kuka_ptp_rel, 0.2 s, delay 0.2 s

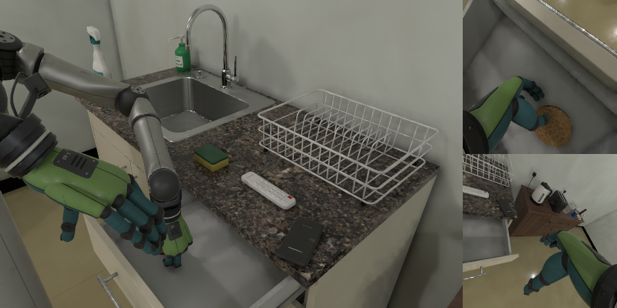R joints 97 68 -75 111 77 -79 38, 536 -310 409, 0 0 -100, 100 9 0, 96, tips 15 -12 123, 21 106 124, 4 106 125, -13 107 122, -28 104 102. L joints 64 13 -91 76 66 -74 11, 489 5 28, -32 44 -84, -49 68 54, 36, tips 15 -22 124, 24 -73 125, 6 -73 125, -10 -40 66, -22 -39 59. Camera 715 -627 738, -7 84 -53, 100 8 0

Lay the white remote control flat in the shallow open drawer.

L: PTP_REL {A1 1.36, A2 0.74, A3 1.04, A4 2.26, A5 0.76, A6 -2.04, A7 1.29}
L: GRIP(45.4)
L: SET_thumb({thumb_x -0.1, thumb_y 1.2, thumb_z 0.0})
L: SET_index({index_x 0.0, index_y -2.9, index_z 0.0})
L: SET_middle({middle_x 0.0, middle_y -1.8, middle_z 0.0})
